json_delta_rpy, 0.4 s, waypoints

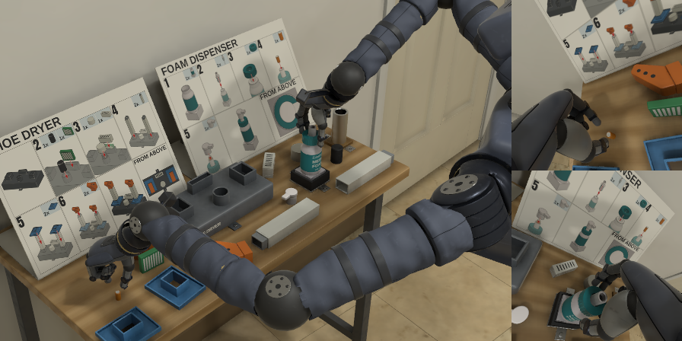R 547 -154 136, 0 0 -100, 87 -50 0, 53, tips 15 12 125, 24 81 125, 6 81 126, -10 41 66, -21 39 60. L 688 412 53, 0 0 -100, -99 -15 0, 11, tips 15 -28 125, 15 -64 125, 6 -43 75, -10 -40 66, -21 -39 60. Camera -151 1249 1128, 43 -70 -57, -85 -52 0

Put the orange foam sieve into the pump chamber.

{"right": {"position": {"x": -0.2, "y": -0.8, "z": -0.6}, "rotation": {"roll": 0.3, "pitch": -0.3, "yaw": 44.3}, "thumb": {"thumb_x": -0.1, "thumb_y": 0.2, "thumb_z": 0.0}, "index": {"index_x": -0.1, "index_y": -0.1, "index_z": 0.0}, "middle": {"middle_x": 0.0, "middle_y": 0.8, "middle_z": 0.0}, "ring": {"ring_x": 0.0, "ring_y": -0.7, "ring_z": -0.1}, "little": {"little_x": 0.3, "little_y": 0.0, "little_z": 0.0}}, "left": {"position": {"x": 0.2, "y": -0.2, "z": 0.2}, "rotation": {"roll": 0.1, "pitch": 0.0, "yaw": 0.0}, "thumb": {"thumb_x": -0.3, "thumb_y": -0.3, "thumb_z": -0.3}, "index": {"index_x": -0.3, "index_y": -0.7, "index_z": 0.1}, "middle": {"middle_x": -0.1, "middle_y": 0.1, "middle_z": 0.0}, "ring": {"ring_x": -0.1, "ring_y": -0.3, "ring_z": 0.4}, "little": {"little_x": 0.4, "little_y": 0.0, "little_z": 0.7}}}
